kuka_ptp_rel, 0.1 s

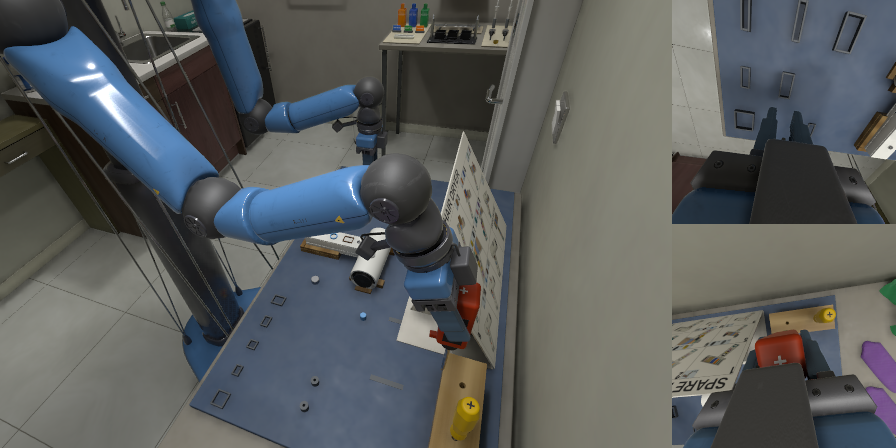R joints 6 37 82 4 -94 -6, 716 -269 1118, 42 2 -91, 3 -100 -1, 46. L joints 10 0 109 0 -109 -10, 425 274 953, 0 0 -100, -1 -100 0, 22. Torso joints 806. Base. Camera 691 -586 1566, -31 67 -68, 93 35 -8

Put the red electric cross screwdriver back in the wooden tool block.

R: PTP_REL {A1 0.06, A2 0.87, A3 -2.80, A4 0.04, A5 1.94, A6 -0.14}
R: GRIP(33.9)
L: PTP_REL {A1 -0.03, A2 -0.04, A3 0.08, A4 -0.01, A5 -0.02, A6 0.02}
